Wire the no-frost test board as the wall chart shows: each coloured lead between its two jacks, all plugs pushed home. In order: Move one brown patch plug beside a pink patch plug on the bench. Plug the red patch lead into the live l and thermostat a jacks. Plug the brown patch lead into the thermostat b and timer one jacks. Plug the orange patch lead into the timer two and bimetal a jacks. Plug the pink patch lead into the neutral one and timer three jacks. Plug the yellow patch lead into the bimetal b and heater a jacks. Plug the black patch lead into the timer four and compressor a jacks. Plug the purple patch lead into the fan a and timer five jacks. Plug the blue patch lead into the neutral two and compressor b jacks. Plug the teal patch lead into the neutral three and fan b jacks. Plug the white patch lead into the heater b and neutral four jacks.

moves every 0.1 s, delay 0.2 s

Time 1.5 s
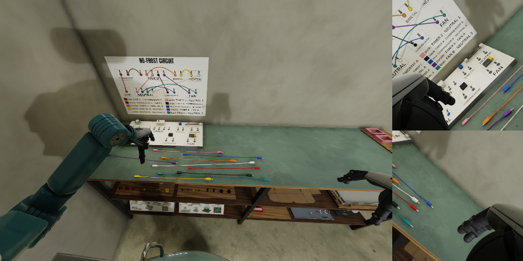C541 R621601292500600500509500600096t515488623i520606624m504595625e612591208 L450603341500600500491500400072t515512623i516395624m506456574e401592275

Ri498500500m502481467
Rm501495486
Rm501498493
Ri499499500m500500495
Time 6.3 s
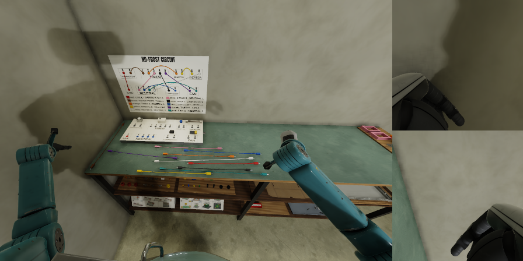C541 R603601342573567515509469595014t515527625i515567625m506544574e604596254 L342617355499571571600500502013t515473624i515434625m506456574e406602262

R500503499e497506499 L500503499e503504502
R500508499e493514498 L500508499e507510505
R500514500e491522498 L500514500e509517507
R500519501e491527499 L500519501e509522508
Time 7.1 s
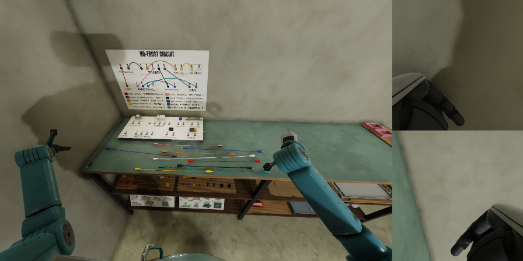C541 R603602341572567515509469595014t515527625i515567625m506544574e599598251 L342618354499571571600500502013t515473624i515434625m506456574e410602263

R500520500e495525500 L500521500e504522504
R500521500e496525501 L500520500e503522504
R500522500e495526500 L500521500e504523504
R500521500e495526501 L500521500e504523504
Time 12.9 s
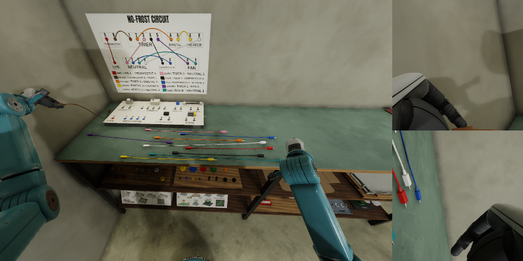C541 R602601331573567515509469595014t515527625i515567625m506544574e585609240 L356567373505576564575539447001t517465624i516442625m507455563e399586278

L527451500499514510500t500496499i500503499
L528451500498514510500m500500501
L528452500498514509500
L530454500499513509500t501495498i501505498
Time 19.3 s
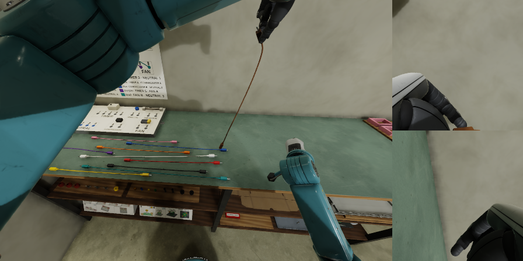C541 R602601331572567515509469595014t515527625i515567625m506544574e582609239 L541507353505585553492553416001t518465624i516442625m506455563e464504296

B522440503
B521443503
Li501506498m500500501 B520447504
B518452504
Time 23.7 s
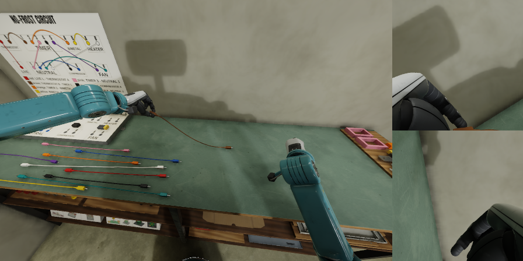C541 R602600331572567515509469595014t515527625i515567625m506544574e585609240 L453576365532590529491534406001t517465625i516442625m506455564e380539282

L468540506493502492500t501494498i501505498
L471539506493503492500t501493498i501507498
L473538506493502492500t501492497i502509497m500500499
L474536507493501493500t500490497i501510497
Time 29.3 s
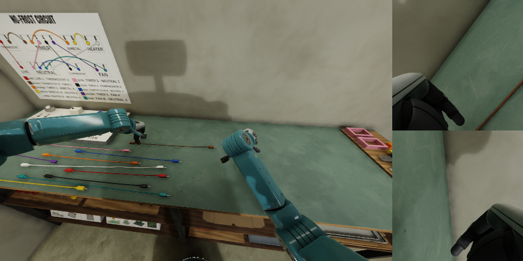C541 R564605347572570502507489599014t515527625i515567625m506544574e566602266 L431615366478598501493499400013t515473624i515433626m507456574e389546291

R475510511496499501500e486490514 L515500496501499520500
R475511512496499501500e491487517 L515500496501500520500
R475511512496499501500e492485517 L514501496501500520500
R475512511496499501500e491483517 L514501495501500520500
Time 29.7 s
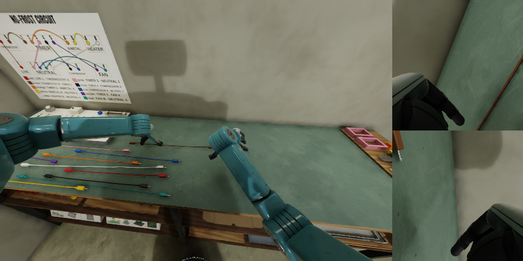C541 R554609352571570499507495600014t515527625i515567626m506544574e558599271 L437614364452588503494500400013t515473624i515433626m507456574e399546299

R477511510497500501500e492483517 L513501495502500518500
R485507506498500501500e495489511 L509501497501500511500
hold
R499501500 L500500500500500501500
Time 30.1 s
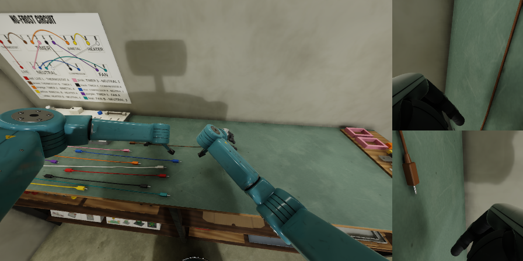C541 R544614356571571496506500600014t515527625i515567626m506544574e555592278 L441614362431572505494501400013t515473624i515433626m507456574e412548305

hold
hold
hold
hold
B498505500
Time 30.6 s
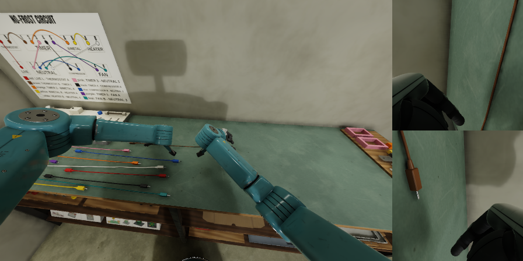C541 R543614356570571496506500600014t515527625i515567625m506544574e554591279 L441614362429571505494500400013t515473624i515433626m507456574e414548306

B493514500
R499499500 B488524500
B484533500
B481541500
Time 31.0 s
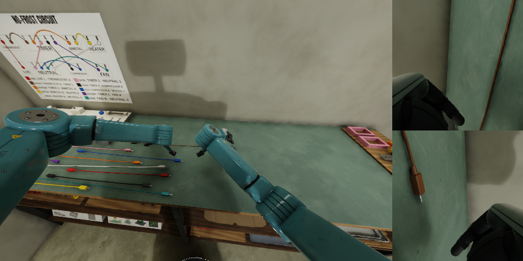C541 R543614356570571496506500600014t515527625i515567626m506544574e555591280 L441614362429571504494500400013t515473624i515433626m507456574e415548306

B477548500
B474553500
B472557500
B472559500
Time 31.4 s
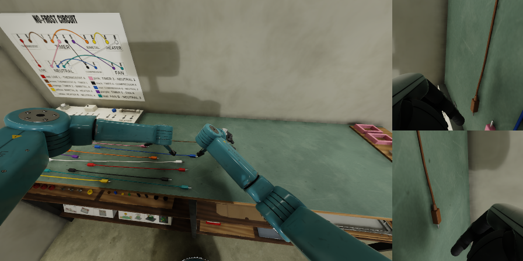C541 R544614356570571496506500600014t515527625i515567625m506544574e557591280 L441614362429571504494500400013t515473624i515433626m507456574e417548307

B472560499
B472559499
B473557500
B475552500
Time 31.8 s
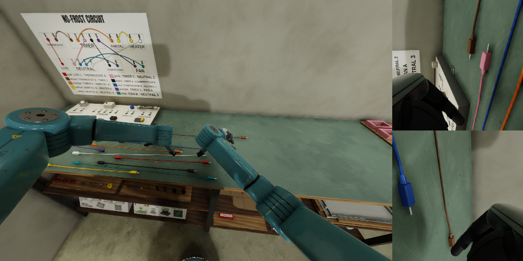C541 R544614356570571496506500600014t515527625i515567625m506544574e558591281 L442614362430571505494500400013t515473624i515433626m507456574e418548307

B477546500
B481539500
B485531500
B489522500
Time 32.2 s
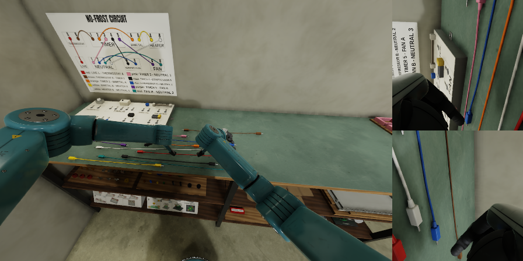C541 R544614356570571496506500600014t515527625i515567625m506544574e557591280 L442614362430571505494500400013t515473624i515433626m507456574e417548307

B494513500
R501501500500500500500
hold
hold
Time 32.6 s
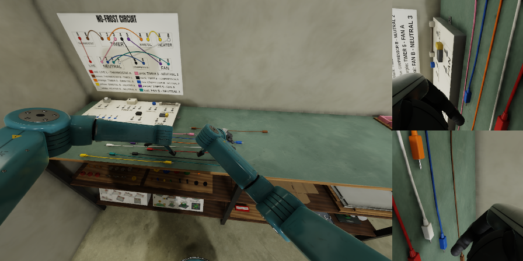C541 R544614356570571496506500600014t515527625i515567625m506544574e555591280 L442614362430571505494501400013t515473624i515433626m507456574e415548307

hold
hold
hold
hold
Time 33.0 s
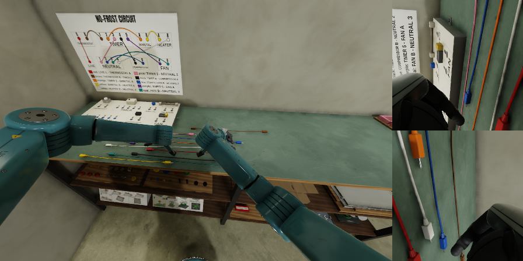C541 R544614356570571496506500600014t515527625i515567625m506544574e554591279 L442614362430571505494500400013t515473624i515433626m507456574e414548306

R502511497t500502500i500498500e506503498 L501511498t500499500i500502499
R504522495500499500500e512505497 L502522496t500495499i500506498m500500499
R505526495t500506499i500496499m500500499e514504497 L502526495500501500500t500498500i500502500m500500501
R503522497t500502500i500499500m500500499e510501499 L501522497t500497500i500502500m500501500
R501518498m500499500e505501499 L500519498t501493499i501506499m500500498
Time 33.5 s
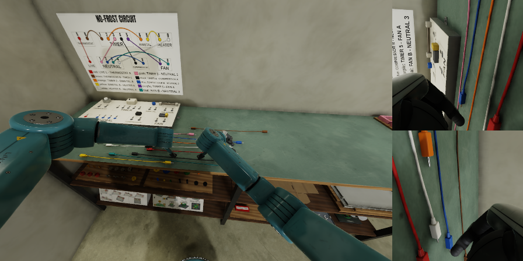C541 R544618355571571496505500600012t515528625i515566626m506544574e557592279 L442618362430571504494500400011t515472624i515435625m507456574e415551306

R501515499t500499500m500500501 L500515500500500500500t500500501i500499500m499500500
R500510500 L500510499
Lt500504501i499496501m500500502
Lt501504500i499496501
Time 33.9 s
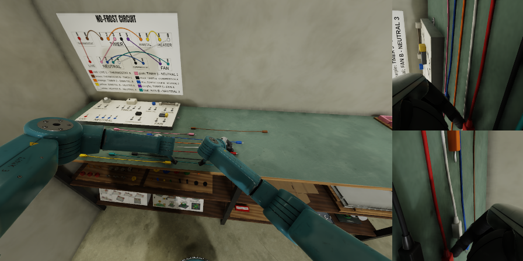C541 R545626354571571497505500600009t514530625i515564625m506543574e559593278 L442626361429571505493500400003t515467624i516440624m506456573e417555306

Rt501503500i500497500 Lt502498500i500499501
Rt501506500i500495500 Lt501496500i500502501
L499503501
Rt501506500i501493500 Lt501495500i500504500
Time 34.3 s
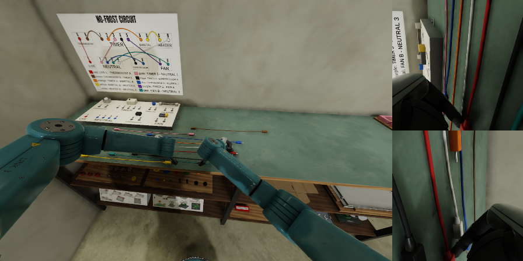C541 R545626355571571497505499600009t514530625i515564626m506544575e559593279 L442626361429571506493501400007t514469624i515438625m506456574e417555306

Rt501505500i501493500 Lt501496500i501505500
Rt501505500i501492499 Lt501500500
Rt501502500i502490499 Lt501496498i501505498m500500499
Rt501505498i502490497m500500499 Lt502490496i502509496m500500497
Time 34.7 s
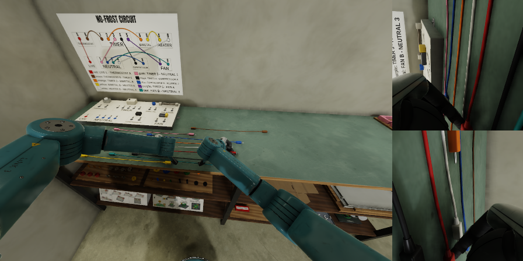C541 R545626355571571497505499600001t514536625i515562627m506544575e559593279 L443626361429571506493501400001t514465625i516441626m506456574e417555306

Rt502511496i503485495m500500497 Lt502485495i503514495
Rt502516494i503481492 Lt501487496i502514495m500500497
R501505498t502514495m500500497 Lm500500497
Ri503480493m500500497 Lt501489497m500500497
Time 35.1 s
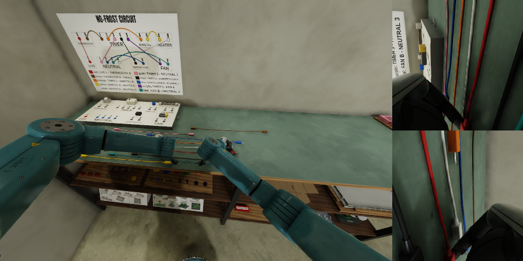C541 R545626355571571498505499600000t515538624i515560627m506544573e559593278 L442626361429571506493501400000t515463623i516441625m507456572e417555306

Rm500500497 Lm500500497
Rm500500497 Lm500500497
hold
Rt501513495m500500497 Lm500500497
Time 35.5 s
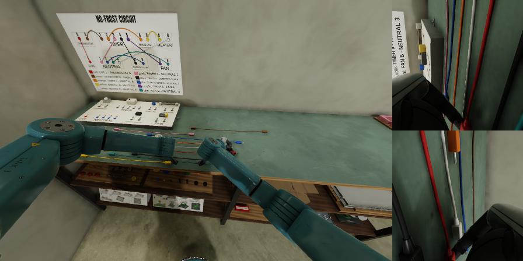C541 R545626355571571498505499600000t515539624i515560627m506544570e559593278 L442626361429571506493501400000t515463624i516441625m507456568e417555306

R503498497498500504500 L502497499498500496500
R507485496499501512500 L506484499498500488500m500500497
R513473495500501518500m500500497 L513472500498500482500
R517469494501502520500 L520468500499500480500t501493498i502509497m500499498
R522472492501503519500 L527472500499500480500t501494498i501508497m500499498
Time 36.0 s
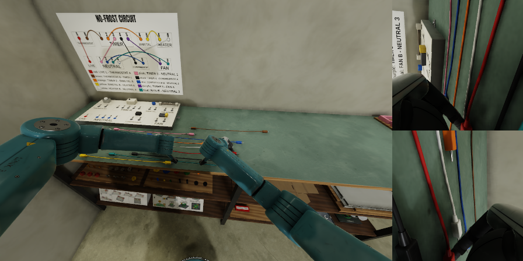C541 R546624354565576497505500600000t515537624i515559626m506544566e562593277 L444624361435576505493500400000t515463624i516442625m507456565e414553305

R526475491502505519500t502515495m500501498 L531475501498500481500t501496498i501506498m500499499e496488500
R529478489502505518500e529502491 L536477501498500482500i501505498e502490502
R531480487502505517500e532499490 L539480501499500482500m500500501e507494504
R531483487502506517500e531499488 L541483501499500483500
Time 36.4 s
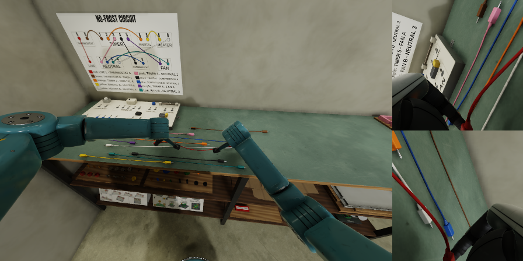C541 R553613351541591497509500600000t515537624i516558626m507544564e572595274 L455613361458591503493500400001t515465624i516442625m507455563e409548304

R530486487502507516500 L542485502499500484500
R529488487502507515500 L543488502499500485500
R528489486502506514500 L543490501499500485500
R527490486503507514500 L543491501499501485500t501494499
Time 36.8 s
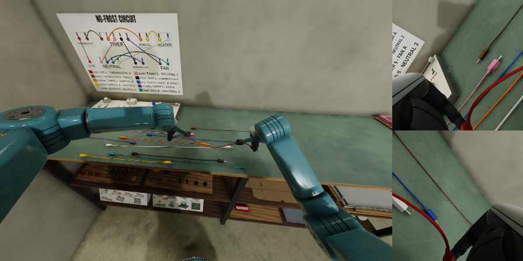C541 R565606346518598498517499598000t515537624i516558626m507545563e584596269 L473605361481598502493500400001t515465624i516442625m507455564e413546306

R526492487503507513500 L543491501499501486500e519503505
R524493487504508513500 L544492502499500486500t501495499e521502505
R523494487504508512500 L544494502499500486500e522504505
R521495488504508512500t501511497i502487496 L544495501499500486500t501493498i501507498
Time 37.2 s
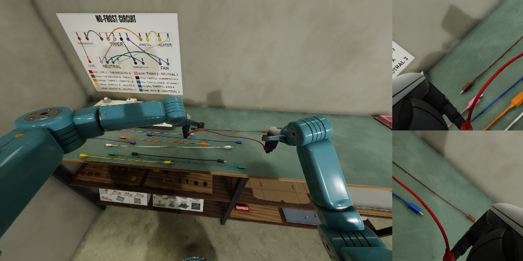C541 R575602340497600501527500596000t515537624i516558626m507545563e590598262 L491601362502600500492500400001t515464624i516442625m507455564e421548308

R519496488504509512500t501507498i502491497 L544495500499500486500t501492498i501508498
R517496488505510513500t501508498 L544496500499501486500t501490497i501510497m500500499
R515497489506510512500m500500501 L545497499499501486500t501489496i501511496
R512497491506510512500i501491497 L544498499500500486500t502488496i502512496e524508500
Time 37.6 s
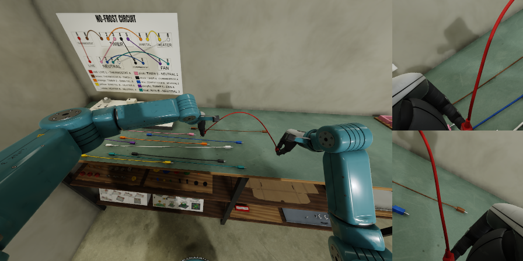C541 R584599335480598509538500592000t515536625i516558626m507545563e592601255 L511599362522598498493500400001t515464624i516442625m507455564e430551310

R508498491506511512500 L544498499500500486500i502513496
R505499492507512512500 L542498498499500486500
R502500493508513512500 L541499496499500485500t501488496i502513495
R499500496509513512500 L538500495499500485500
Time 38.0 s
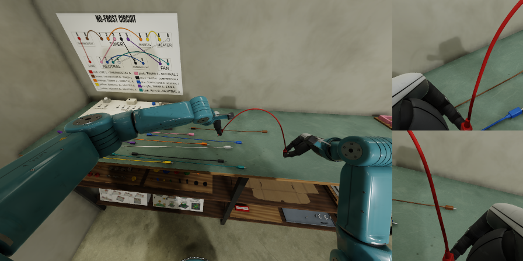C541 R588597331465591521551500586001t515536625i516558626m507545564e589605249 L530597362540591497492500400000t515464624i516442625m507455563e440554310

R495501498510513511500e483511481 L535501495499501485500
R490501500510514510500e491508477 L531501494499501485500
R487501502510514510500e494506476 L529501493499500485500
R488501502508511508500e495504482 L521501494500500489500t501489497i501510497
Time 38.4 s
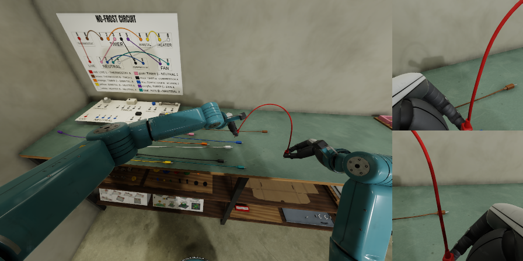C541 R587597330456580540566500575001t515536625i516558626m507545564e581610242 L547597360558581494491499400000t515464624i516442625m507455563e449560308

R493501501e497502491 L510501497500500494500t501491497i501509497
Lt501495499i501504499
L500500500i501505498m500500501
Rt502510497m500499501
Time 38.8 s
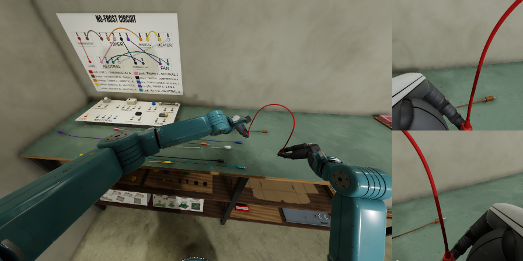C541 R583597331455571554577500564001t514536625i516558626m507545564e580612235 L556597358570571493491500400000t515464624i516442625m507455563e453565306

hold
hold
Re504499498
Re515496495
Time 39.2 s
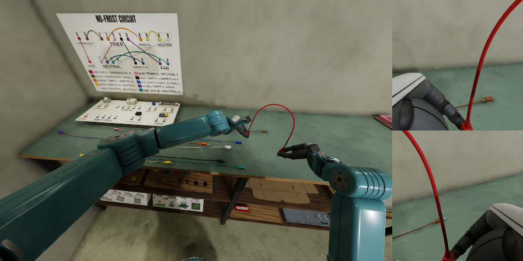C541 R583597331455571554577500564000t515536625i516558626m507544564e579612234 L556597358570571493491500400001t515464624i516442625m507455564e453565306

Re525493492
Re529491492
Re523492494
hold
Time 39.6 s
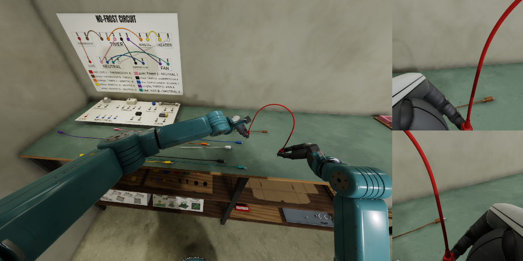C541 R583597331455571554577500564000t515536625i516559626m507544565e585610233 L556597358570571493491500400001t515464624i516442625m507455564e453565306

hold
hold
B502502503
B507507508
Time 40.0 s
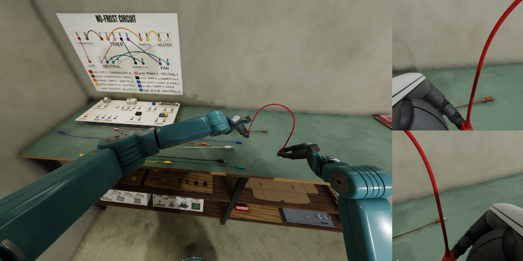C541 R583597331455571554577500564000t515536625i516559626m507544565e591608231 L556597358570571493491500400001t515464624i516442625m507455564e453565306

B513514515
B519520522
B524526529
B529532535
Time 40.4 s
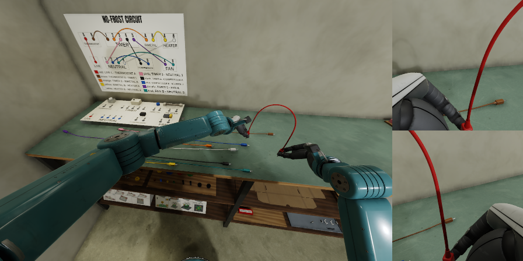C541 R583597331455571554577500564000t515536625i516559626m507544565e592608229 L556597358570571493491500400001t515464624i516442625m507455564e455565305

B533537541
B537542545
R499500501 B540545549
B542548552
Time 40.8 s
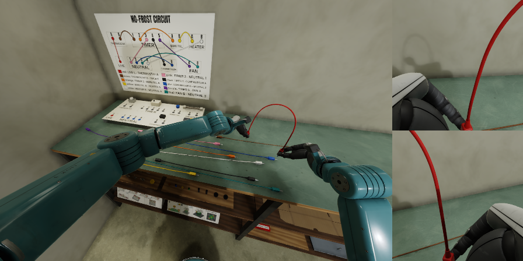C541 R583597331455571554577500564000t515536625i516559626m507544565e593608227 L556597358570571493491500400001t515464624i516442625m507455564e456565304

B544551555
B545553556
B545553557
B545552557
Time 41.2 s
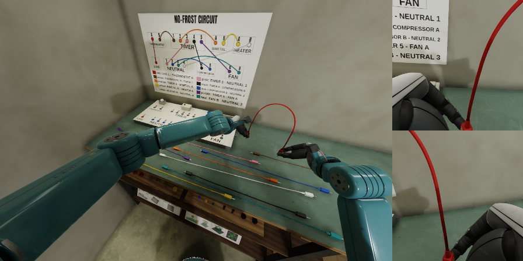C541 R583597331455571554577500564000t515536625i516559626m507544565e593608226 L556597358570571493491500400001t515464624i516442625m507455564e457565304

B545551556
B543550554
B541548551
B538544547
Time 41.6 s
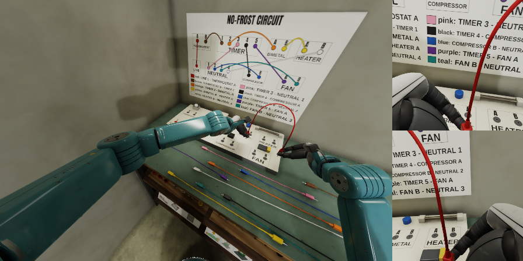C541 R583597331455571554577500564000t515536625i516559626m507544565e593608227 L556597358570571493491500400001t515464624i516442625m507455564e457565304

B535539543
B531534538
R501500499 B526529533
B521524526
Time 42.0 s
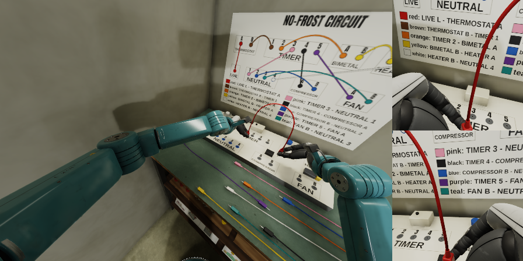C541 R583597331455571554577500564000t515536625i516559626m507544565e593608228 L556597358570571493491500400001t515464624i516442625m507455564e456565304

B516518520
B511511513
B505505506
hold
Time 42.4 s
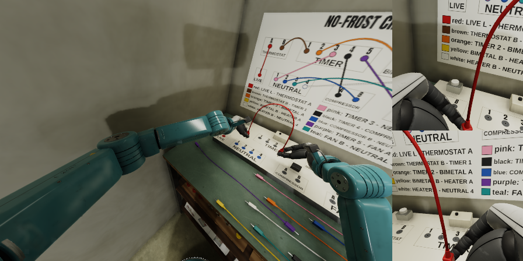C541 R583597331455571554577500564000t515536625i516559626m507544565e591608231 L556597358571571493491500400001t515464624i516442625m507455564e453565306

hold
hold
hold
hold
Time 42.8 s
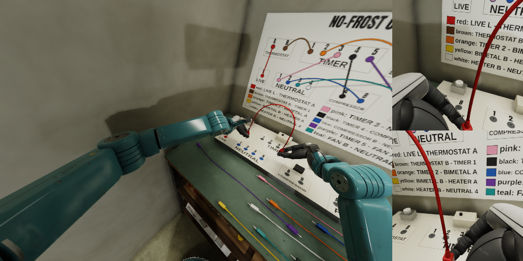C541 R583597331455571554577500564000t515536625i516559626m507544565e591608232 L556597358570571493491500400001t515464624i516442625m507455564e453565306

hold
hold
Le502508496
Le505518492
Le508523488
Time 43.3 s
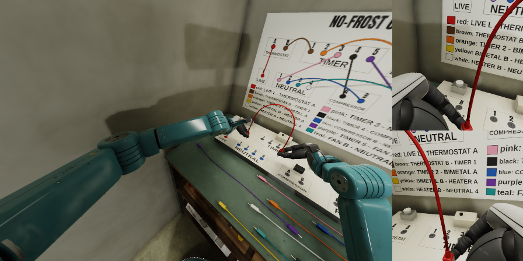C541 R583597331455571554577500564000t515536625i516559626m507544565e591608231 L556597358570571493491500400001t515464624i516442625m507455564e453565306

Le510524487
Le511522486
L501500500e513521485
Le515519484
